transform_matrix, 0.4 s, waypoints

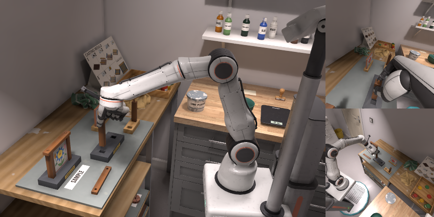R 656 -153 201, 39 -15 -91, -27 -96 5, 3, tips 22 49 176, 23 81 178, 9 64 89, -14 61 80, -31 59 72. Base. Camera 350 1090 981, 3 -87 -48, -100 -6 6
matrix: 0.880 -0.272 0.389 0.656 -0.229 -0.961 -0.154 -0.153 0.415 0.046 -0.909 0.201; gripper: 0.003; thumb: 0.022 0.049 0.176; index: 0.023 0.081 0.178; middle: 0.009 0.064 0.089; ring: -0.014 0.061 0.080; little: -0.031 0.059 0.072
base: 0.000 0.000 0.000

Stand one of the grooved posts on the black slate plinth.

matrix: 0.881 -0.266 0.392 0.658 -0.227 -0.963 -0.145 -0.149 0.416 0.039 -0.909 0.191; gripper: 0.000; thumb: 0.023 0.060 0.173; index: 0.024 0.070 0.174; ring: -0.015 0.061 0.080; little: -0.030 0.059 0.073
